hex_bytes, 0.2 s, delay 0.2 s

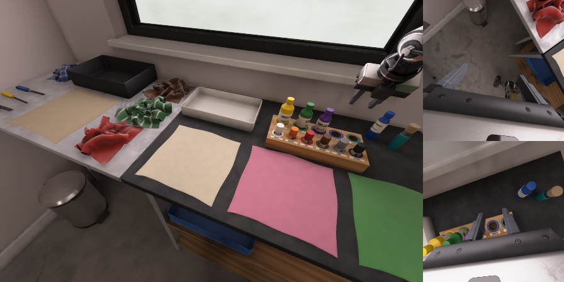R 457 286 454, 21 89 40, 89 0 -46, 39. L -472 229 110, -8 97 25, 95 0 30, 110. Base. Head -8 45. Camera 437, 0 71 71, 100 0 0

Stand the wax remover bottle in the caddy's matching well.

8D399988E7D5789862A59800800800800800800000800800800800800
